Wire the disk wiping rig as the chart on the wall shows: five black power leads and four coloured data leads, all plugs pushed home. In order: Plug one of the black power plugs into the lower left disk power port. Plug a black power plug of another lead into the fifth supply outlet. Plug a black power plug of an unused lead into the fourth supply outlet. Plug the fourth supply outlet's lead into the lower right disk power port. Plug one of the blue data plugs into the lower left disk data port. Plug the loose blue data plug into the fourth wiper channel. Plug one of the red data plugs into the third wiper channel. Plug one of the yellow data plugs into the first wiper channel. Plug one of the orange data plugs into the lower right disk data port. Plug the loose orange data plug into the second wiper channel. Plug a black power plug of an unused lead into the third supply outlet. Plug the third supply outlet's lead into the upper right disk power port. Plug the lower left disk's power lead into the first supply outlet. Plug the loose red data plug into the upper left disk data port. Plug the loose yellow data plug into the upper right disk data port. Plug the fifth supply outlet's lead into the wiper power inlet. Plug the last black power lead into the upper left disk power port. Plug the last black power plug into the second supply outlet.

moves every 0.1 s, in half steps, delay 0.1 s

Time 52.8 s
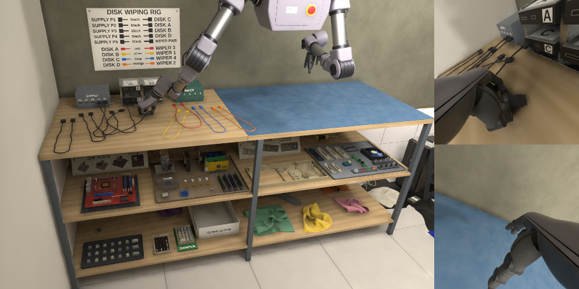C528 R641637752500600500509500600096t515488623i526605624m505606625r484606622l460602603e653607650 L414684671499599517599499515000t516462607i521450609m505456570r489460562l473462556e485592614

Lm500500497r500499497l500500498
L501500498m500500497l500499498
L503486499m500500497r500499498l500499498
L502472501t501494497i500507496m500500497r500499498l500499498
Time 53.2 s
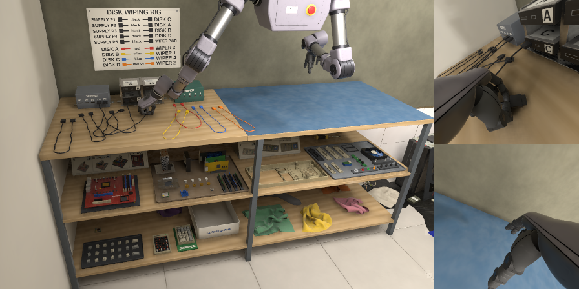C528 R641637752500600500509500600096t515488623i526605624m505606625r484606622l460602603e653607650 L414684671499599517599499515000t516462608i521450609m505456567r488459558l473462554e485592613

L501470506500490500500t500496499i500504498l500499498
L504476512500478500500t500497499m500499499r500498499
L507482519500470500500t500496499r500499500l500499500
L508484521500464500500m500499501
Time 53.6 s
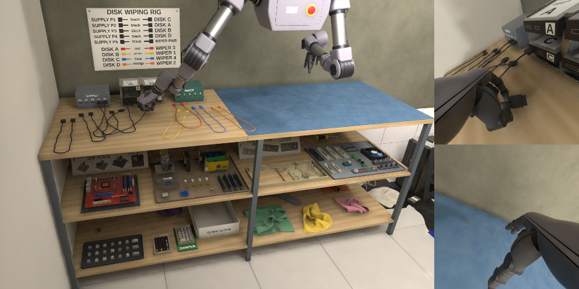C528 R641637752500600500509500600096t515488623i526605624m505606625r484606622l460602603e653607650 L415679672497598517597499523000t516462608i521450610m505456564r488458556l472461551e483590612

L508484521500464500500r500500501
L506484520500464500500t501495498i500505497
L506486520498466499500t500496498m500500499
L507488519498470499500t500495498r500500499
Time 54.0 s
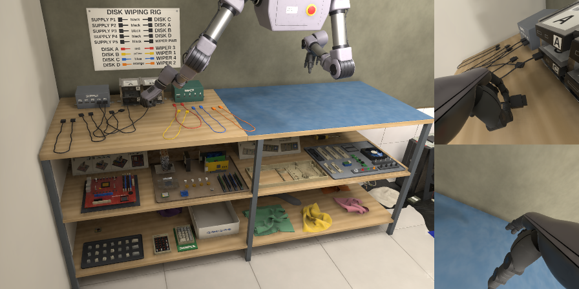C528 R642636752500600500509500600096t515488623i526605624m505606625r484606622l460602603e653607650 L417675676493598516588499548000t516462608i521450610m505455565r488457557l472460552e484594618

L505492510500482500500t501494497i500506496l500500499
Lt500496498i499504497
Lm500500501r500500501l500500501
Ll500500501
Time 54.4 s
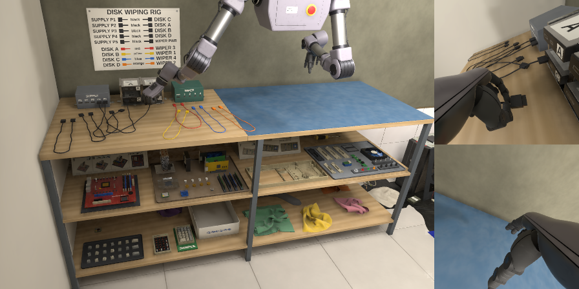C528 R642636752500600500509500600096t515488623i526605624m505606625r484606622l460602603e653607650 L418673678491598515580498560000t516462608i521450610m505455563r488458556l472460551e485596622

hold
hold
hold
L494506517
L488512535502504501500
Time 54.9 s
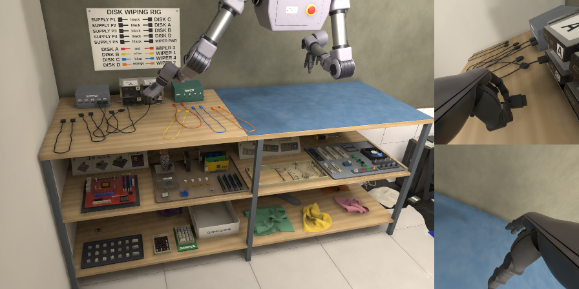C528 R641637752500600500509500600096t515488623i526605624m505606625r484606622l460602603e653607650 L417673679491598515580499560000t516462608i521450610m505455564r488457557l472460552e485596622

L486514550506506501500
L486512550506506501500
L488508546t500495498i499506497
L490504539t500496498i499505497m500500499r500500499l500500499
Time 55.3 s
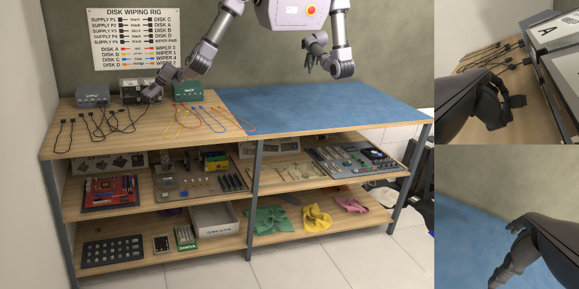C528 R642636752500600500509500600096t515488623i526605624m505606625r484606622l460602603e653607650 L414676689491598518582497557000t516462608i521450610m505455564r488457557l472460552e486600631

L491500530
L494500522m500501500r500501500l500500501
L495500516l500500501
L496500514m500500501r500500501
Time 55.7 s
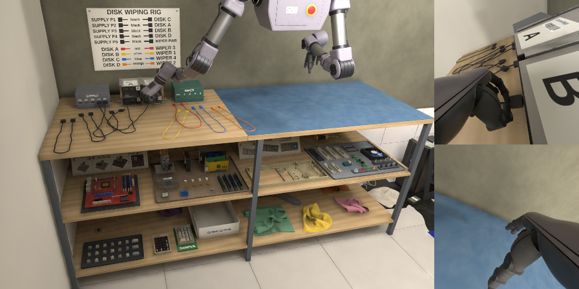C528 R641637752500600500509500600096t515488623i526605624m505606625r484606622l460602603e653607650 L413676695491598518582497557000t516462608i521450610m505456564r488458557l472460552e487602639

L497498512
L498496515
L497496520
L497494524t501495498i500506497m500500499r500500499l500500499
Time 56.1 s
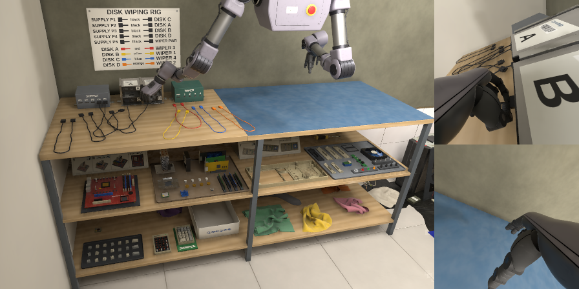C528 R642637752500600500509500600096t515488623i526605624m505606625r484606622l460602603e653607650 L412676697491598518582497557000t515462608i521450610m505455565r488458558l472460552e487602642

L497494524t501494497i499507496
Lt501493497i499508495r500499499
Lt501492496m500500499
Li499509494l500499499
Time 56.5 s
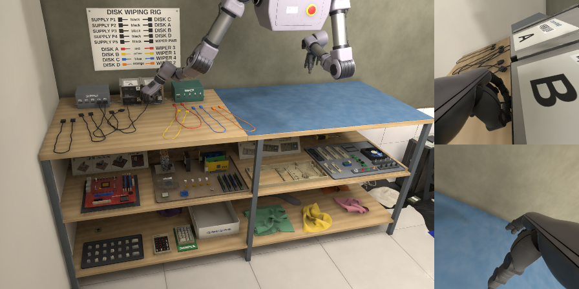C528 R642637752500600500509500600096t515488623i526605624m505606625r484606622l460602603e653607650 L412676697491598517582498557000t515462608i521450610m505456564r488457556l472460552e487603644

Lr500500499
L495492527
L494492532
hold
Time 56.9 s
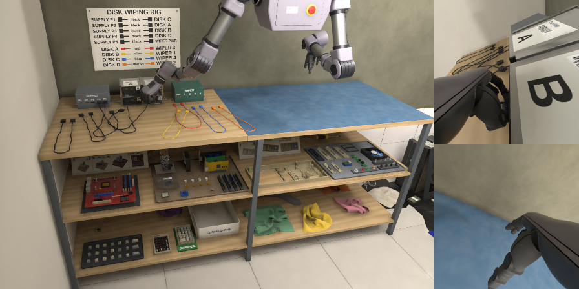C528 R642637752500600500509500600096t515488623i526605624m505606625r484606622l460602603e653607650 L412676698491598517582498557000t515461608i521450610m505455563r488457556l472459551e487603644

L495494523
L496496514
L497498505
L499500497
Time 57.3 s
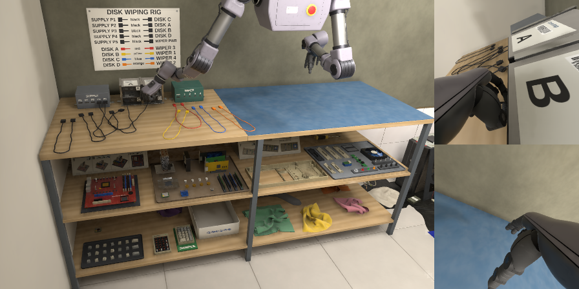C528 R642637752500600500509500600096t515488623i526605624m505606625r484606622l460602603e653607650 L412676698491598518582497557000t515461608i521450610m505455563r488457555l472459551e487603644

L501500494
L501500494
Lt501495497i500506496
Lt501495498i500506497
hold
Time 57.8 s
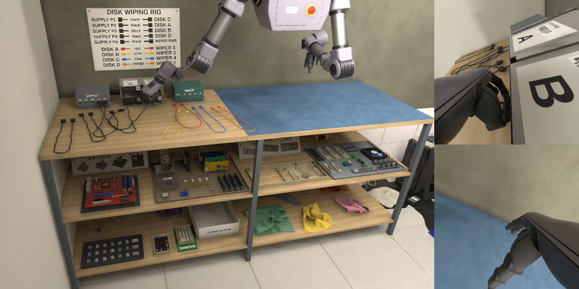C528 R642636752500600500509500600096t515488623i526605624m505606625r484606622l460602603e653607650 L412676698491598519582497557000t515462608i521450610m505455563r488457555l472459551e487602642

Lt501494497i500506496
Lt501497498i500502497m500500502r500501502l500501502
Lt500502499i500495499m500501507r500503506l500501504
Lt500505500i501490500m500501509r500501507l501503506
Lt500506500i501490500m500500506r500500507l500501505
Li501493501m500500505r500501505l500501504
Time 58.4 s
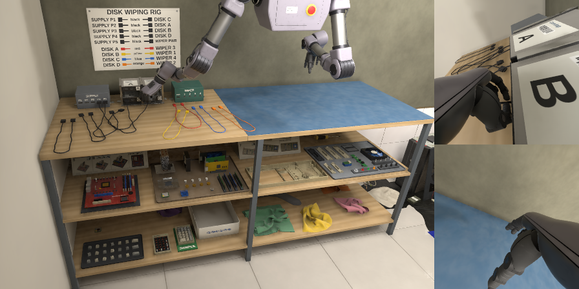C528 R642636752500600500509500600096t515488623i526605624m505606625r484606622l460602603e653607650 L412676697491598518582497557000t515465608i522443609m505457571r489459562l473462556e487602642

L500500500l500500503
Lr500501502l500501502
L501498498t500500501i500501500
L503482492
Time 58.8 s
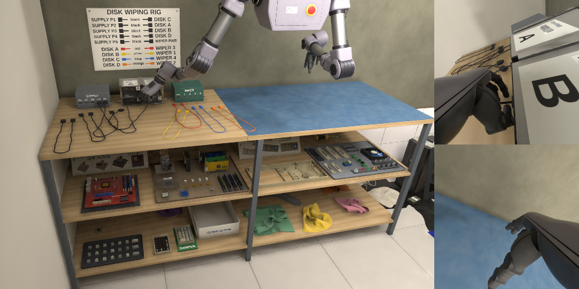C528 R642637752500600500509500600096t515488623i526605624m505606625r484606622l460602603e653607650 L412676697491598518582497557006t515469608i522439610m505457574r489460566l473462559e487602642

L510468487t500499500
L529472487
L555488487
L580502488498500499500
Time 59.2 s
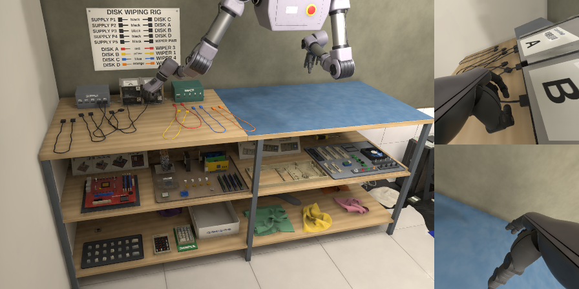C528 R641637752500600500509500600096t515488623i526605624m505606625r484606622l460602603e653607650 L415671695490598518582498557005t515468608i522440610m505457574r489460566l473463559e486601636

L594508488
L602510488498500499500
L603512486
L601510485498500499500
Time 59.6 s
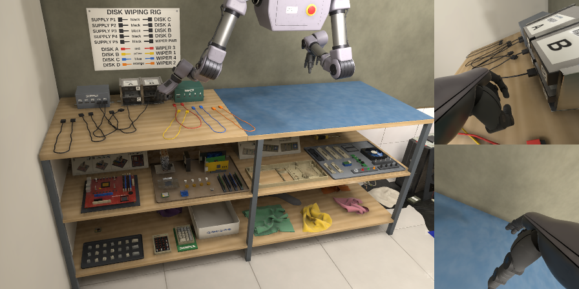C528 R642637752500600500509500600096t515488623i526605624m505606625r484606622l460602603e653607650 L437672692490598517582498557004t515468608i522440610m505457574r489460566l473463559e498605628

L598510485
L600512487498500499500
L600512487
L596510486498500499500
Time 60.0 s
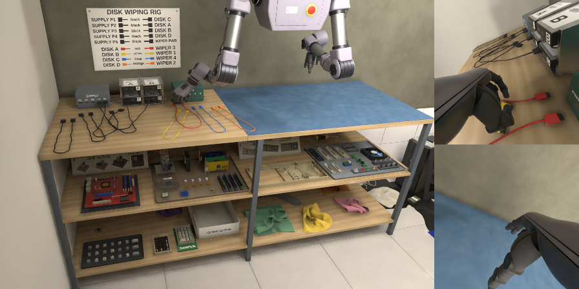C528 R641637752500600500509500600096t515488623i526605624m505606625r484606622l460602603e653607650 L459675688491598516582499557004t515468608i522440610m505457574r489460566l473463559e516608623

L588510486
L569508491
L548506494
L523502498
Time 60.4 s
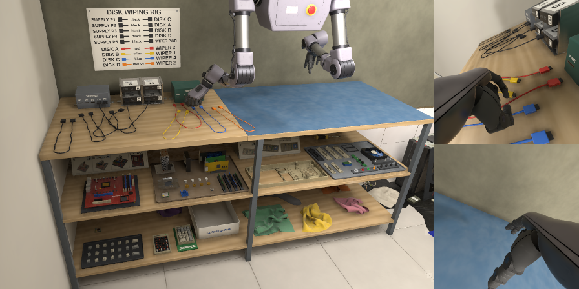C528 R642636752500600500509500600096t515488623i526605624m505606625r484606622l460602603e653607650 L477676686491598515582499557004t515468608i522440610m505457574r489460566l473463559e534608622

L506502499498500499500
L500500500
hold
hold
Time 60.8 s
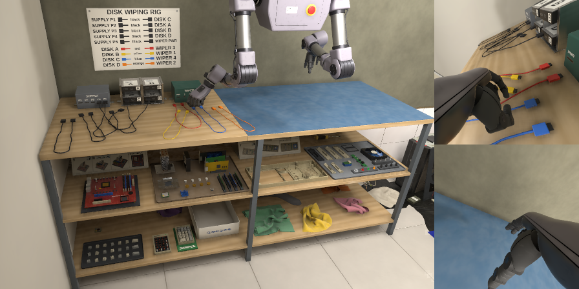C528 R641637752500600500509500600096t515488623i526605624m505606625r484606622l460602603e653607650 L478677686491599515582499557004t515468608i522440610m505457574r489460566l473463559e537608622

hold
hold
L496510514500498500500
L492522528500496500500
L490524531500496500500
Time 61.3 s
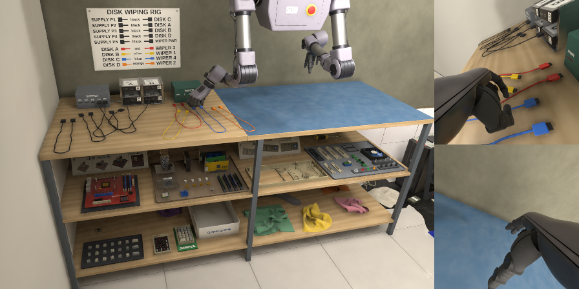C528 R642637752500600500509500600096t515488623i526605624m505606625r484606622l460602603e653607650 L478677686491599514582499558004t515468608i522440610m505457574r489460566l473463559e537609623

L494524522500496500500
L496524510
L500520504
L500512500
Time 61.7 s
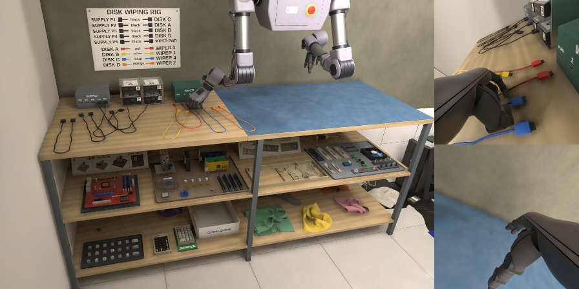C528 R641636752500600500509500600096t515488623i526605624m505606625r484606622l460602603e653607650 L477682691491599514580499560004t515468608i522440610m505457574r489460566l473463559e535611630

hold
Li500499500
hold
Li500501500
Lt500496501i499504501
hold
Li499505500
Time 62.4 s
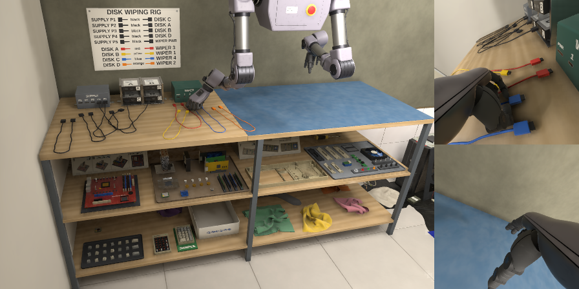C528 R641637752500600500509500600096t515488623i526605624m505606625r484606622l460602603e653607650 L477684692491599514580499560003t515467608i522441609m505457574r489460566l473463559e535611630

L501504498t500497500i499505500
Lt500497500i499505500
Li500499500
Lt500497500
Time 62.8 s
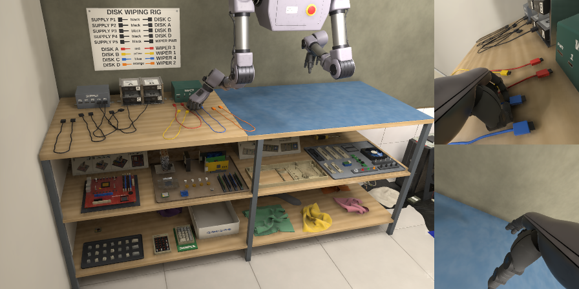C528 R642637752500600500509500600096t515488623i526605624m505606625r484606622l460602603e653607650 L477684692491598515580499560000t516463608i521447610m505457574r489460566l473463559e535611630

Lt500497500
Lt500497500
Lt500497500
hold
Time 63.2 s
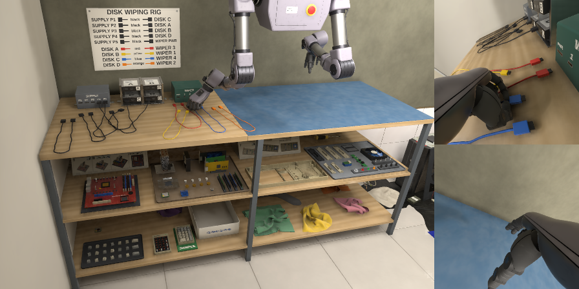C528 R642637752500600500509500600096t515488623i526605624m505606625r484606622l460602603e653607650 L477684692491598515580499560000t516460608i522445609m505457574r489460566l473463559e535611630

Lt500497500
hold
hold
Lt500497500
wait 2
Lt499497500
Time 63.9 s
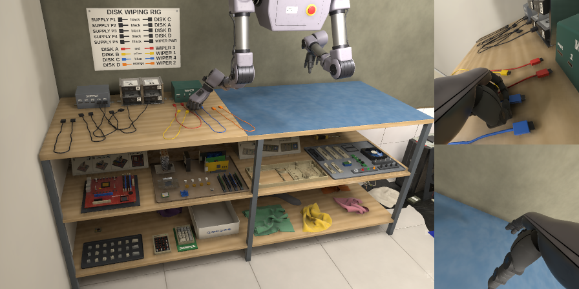C528 R642636752500600500509500600096t515488623i526605624m505606625r484606622l460602603e653607650 L477684692491598515580499560000t516458608i522444610m505457574r489460566l473463559e535611630

hold
Lt500497500
Lt500496500
hold
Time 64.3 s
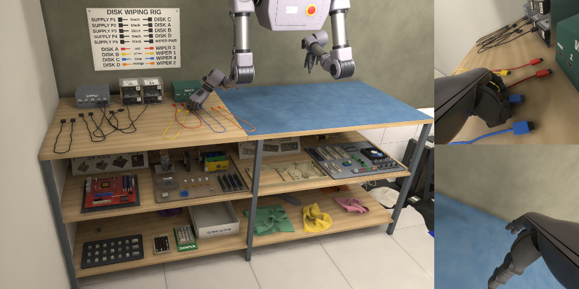C528 R642636752500600500509500600096t515488623i526605624m505606625r484606622l460602603e653607650 L477684692491598515580499560000t516457608i522444610m505457574r489460566l473463559e535611630

Lt500499499i500502499
Lt500496497i499506497m500500498r500500498l500500498
Lt501493495i499509495m500500497r500500497
Lt501492496m500500497l500500497
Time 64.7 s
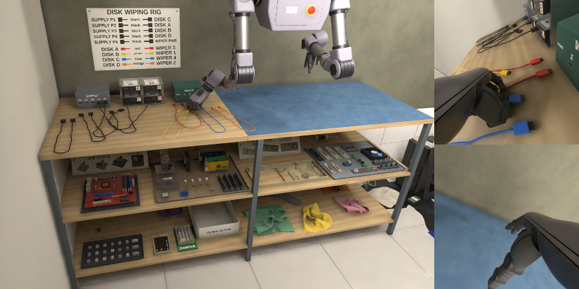C528 R641637752500600500509500600096t515488623i526605624m505606625r484606622l460602603e653607650 L477684692491599514580499560000t516456608i522445609m505457573r489460565l473463558e535611630

Lm500500497r500500497
Lm500500497r500500497l500500498
Lm500500497l500500498
Lm500500497r500500497l500500498
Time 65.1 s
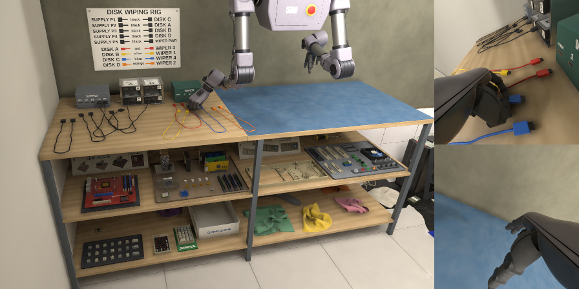C528 R641636752500600500509500600096t515488623i526605624m505606625r484606622l460602603e653607650 L477684692491599514580499560000t516456607i522445609m505457569r489460561l473463556e535611630

Lm500500497l500500498
Lm500500497r500499497l500499498
L501492498m500500497l500499498
L499476497r500499498
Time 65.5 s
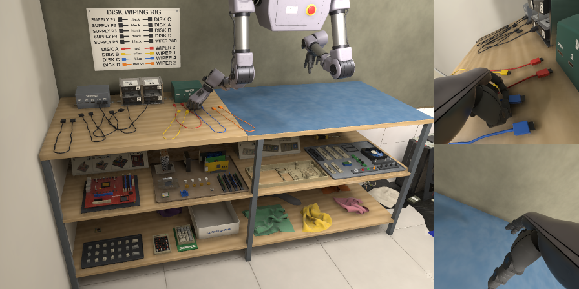C528 R641636752500600500509500600096t515488623i526605624m505606625r484606622l460602603e653607650 L477684692491599514580499560000t516456608i522445609m505456565r488459558l473462553e535611630

L492462497500496500500t500494497i499507497m500499498r500499498l500499499
L481454493500490500500t500497498i500504498l500499499
L468444487500484500500t500497499m500499500r500499500l500499499
L455434482500478500500t500497498l500499500
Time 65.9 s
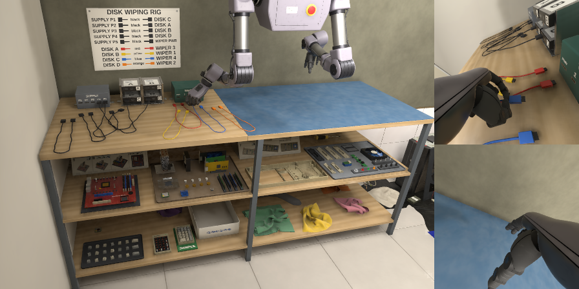C528 R642636752500600500509500600096t515488623i526605624m505606625r484606622l460602603e653607650 L474675690490598514577499564000t516456608i522445609m505456563r488458556l472461552e534610628

L442434480500478500500m500500501
L432444481500484500500t500496498
L423462483t501495497i500505497m500500499
L416480484t501495498r500499499l500500499
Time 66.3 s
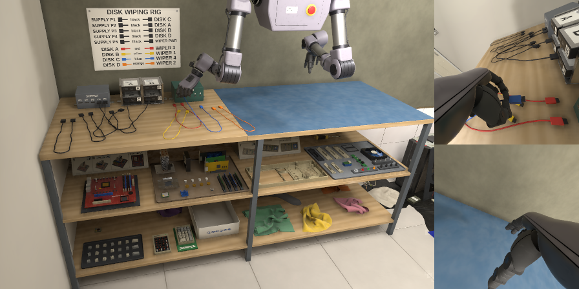C528 R641636752500600500509500600096t515488623i526605624m505606625r484606622l460602603e653607650 L461663686488598513568498573000t516456608i522445609m505455564r488458557l472460552e520609625

L406488484497504501500t500497498i500503498m500500499r500499500
L403492485500506500500t500497499m500500501l500500501
L405494483500506500500t500496498i500504498r500501501l500500501
L405494483500506500500t501495498i500505498r500501500
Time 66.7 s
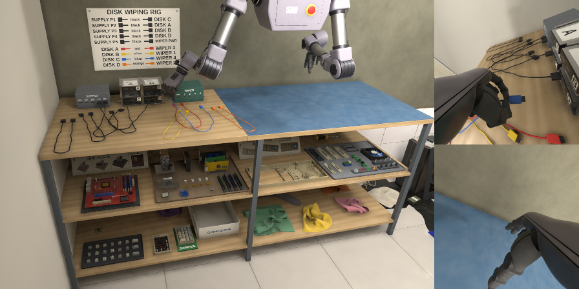C528 R642636752500600500509500600096t515488623i526605624m505606625r484606622l460602603e653607650 L441660683489598513570498572000t516456608i522445609m505455564r488457557l472460552e498602620

L406496484500506500500t501494497i500506497m500500499r500500499l500500499
L409500484500506500500i500507496
L410512482499508502500t501493496
L413526481499510502500t501492496i500508496
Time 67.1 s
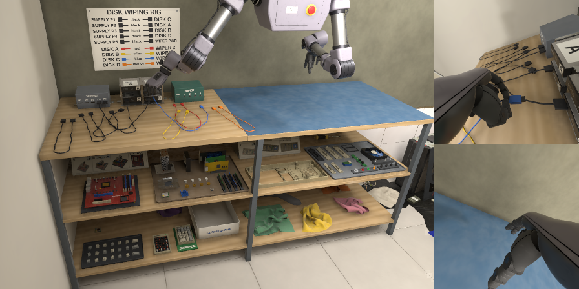C528 R641637752500600500509500600096t515488623i526605624m505606625r484606622l460602603e653607650 L420660679490599513573498568000t516456608i522445609m505455563r488457556l472460551e481592619

L417540479500510500500
L423546481502512501500
L436546482502510501500
L455538486499508502500
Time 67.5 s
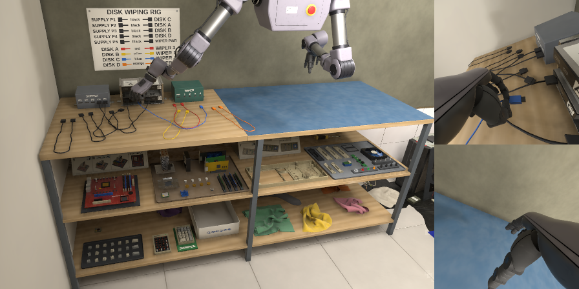C528 R641636752500600500509500600096t515488623i526605624m505606625r484606622l460602603e653607650 L402669675491599514578498562000t516456608i522446610m505455563r488457556l472460551e476590624

L475524494499506502500
L491512499
L500502500
Lt500494497i499506497
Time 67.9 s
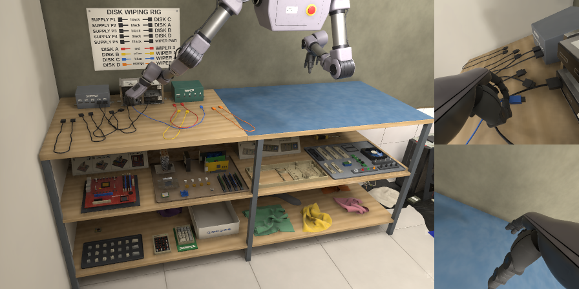C528 R642636752500600500509500600096t515488623i526605624m505606625r484606622l460602603e653607650 L397673673491599514580498559000t516456608i522446610m505455563r488457556l472460551e476592628

Lt500496498i500504498
Lm500500501r500500501l500500501
hold
Lm500500502r500501502
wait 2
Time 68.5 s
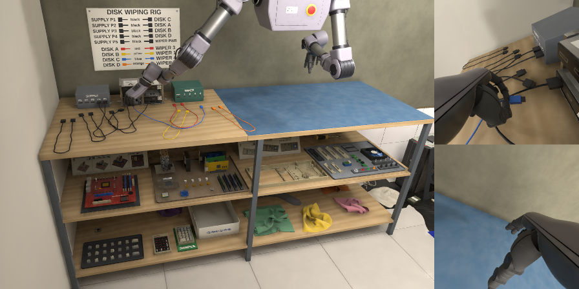C528 R642636752500600500509500600096t515488623i526605624m505606625r484606622l460602603e653607650 L397673673491599514580499559000t516456608i522445610m505455565r488458558l472460552e476592628

hold
hold
L499500502
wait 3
L498506518503498502500
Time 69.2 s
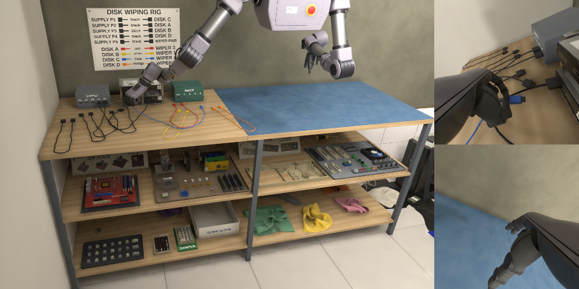C528 R642636752500600500509500600096t515488623i526605624m505606625r484606622l460602603e653607650 L397673674491599514580499559000t516456608i522445610m505455565r488458558l472460552e476592629

L494510536506494501500
L494514548506492501500
L491514553508494503500
L491510549506496501500
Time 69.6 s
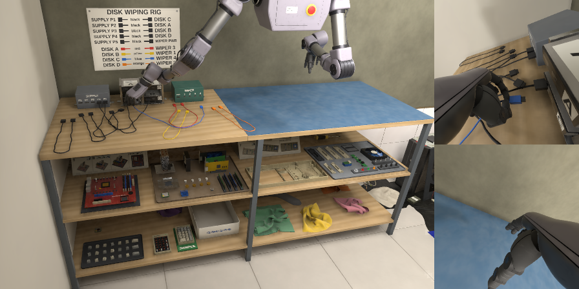C528 R641637752500600500509500600096t515488623i526605624m505606625r484606622l460602603e653607650 L396676682489598518578497563000t516456608i522445610m505455565r488458558l472460552e477595636

L490502539502498501500
L492500528
L495500523
L497500517
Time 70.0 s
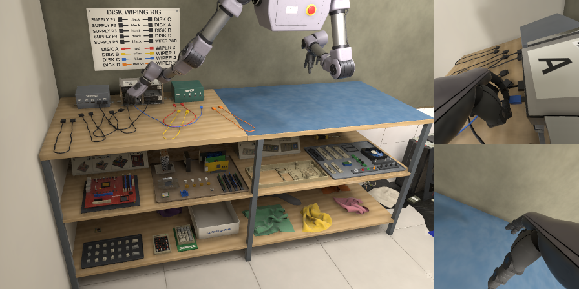C528 R641636752500600500509500600096t515488623i526605624m505606625r484606622l460602603e653607650 L394676690488597520577496564000t516456608i522445610m505455565r488458558l472460552e478597647

L496500514
L497498512
L498496515
L496496518i500505497
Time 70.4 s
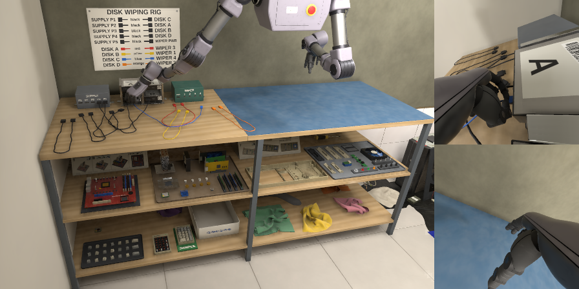C528 R642637752500600500509500600096t515488623i526605624m505606625r484606622l460602603e653607650 L394676692488597519577497564000t516456608i522445610m505455565r488458558l472460552e478597651

L495494523t501495497i500506496m500500499r500499499
L495492523t501494497i499507496l500500499
Lt501493496m500500498r500499498
Lt501493496i499509495
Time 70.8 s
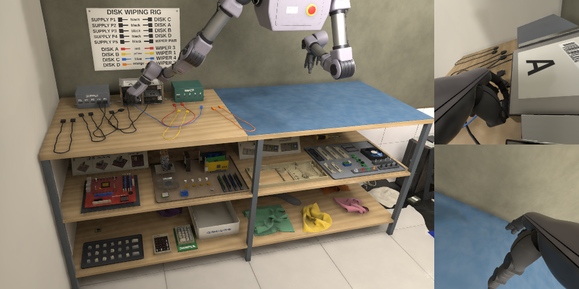C528 R642637752500600500509500600096t515488623i526605624m505606625r484606622l460602603e653607650 L393676693489598519577497564000t516455608i522444610m505455564r488457557l472460552e478597653

Lt501493496
L496494521
L495494527
L494492532
hold
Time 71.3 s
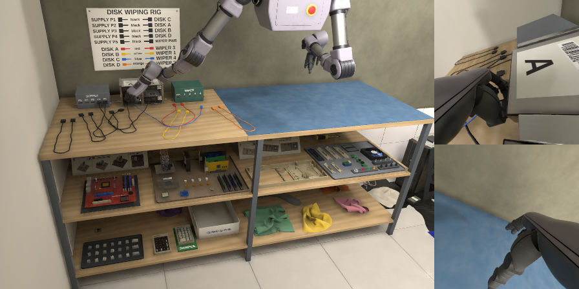C528 R642637752500600500509500600096t515488623i526605624m505606625r484606622l460602603e653607650 L393676694488598519577497564000t516455608i522444610m505455563r488457556l472460551e478597654

L495494523
L496496514
L497498505
L499498497
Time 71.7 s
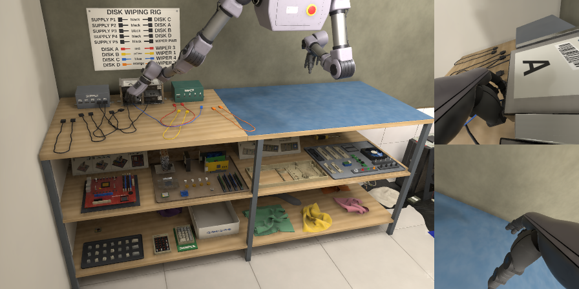C528 R642637752500600500509500600096t515488623i526605624m505606625r484606622l460602603e653607650 L393676694488598519577497564000t516455608i522444610m505455563r488457556l472460551e478597655

L500500493
L500500493
Lt501495497i500506497
Lt501496497
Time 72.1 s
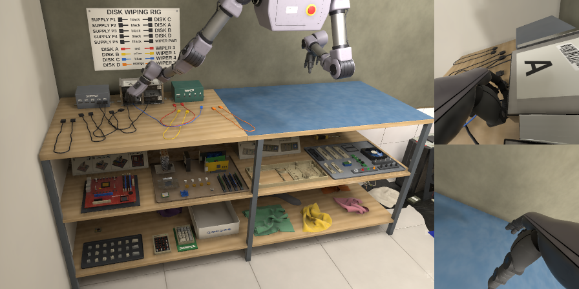C528 R642636752500600500509500600096t515488623i526605624m505606625r484606622l460602603e653607650 L393676693488597520577496563000t516455608i522445610m505455563r488457556l472460551e478597652

Lt501495497
Lt501494496i500507496
Lt501493496
Lt501497498i500504497m500500502r500501502l500500502
Lt500506500i500498499m500501507r500503506l501502505
Lt500511500i501494500m500501507r500501507l501502507
Lt500511500i501493500m500500506r500501506l500501505
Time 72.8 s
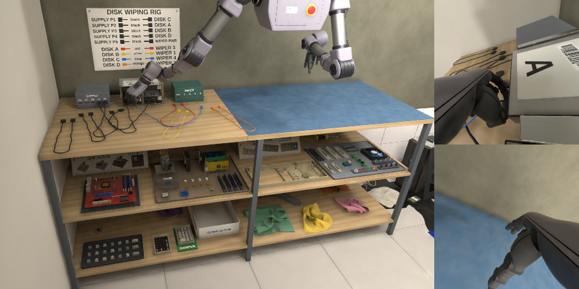C528 R641636752500600500509500600096t515488623i526605624m505606625r484606622l460602603e653607650 L393676693488597520577496563000t516457608i522445609m505456565r488458558l472461553e478597652

L501500498m500500506r500501505l500500504
Li500499500l500500502
hold
L501498498
